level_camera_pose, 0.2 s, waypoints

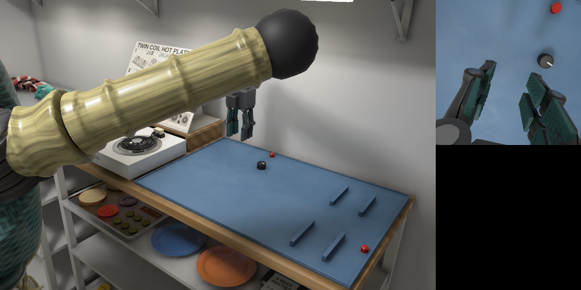R 70 455 1121, 0 100 0, 77 1 -64, 43. Base. Camera 1444, 0 41 91, 100 0 0
R518614530500600500577501436043 B500500500

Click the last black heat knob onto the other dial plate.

R529615527500600500567500426043
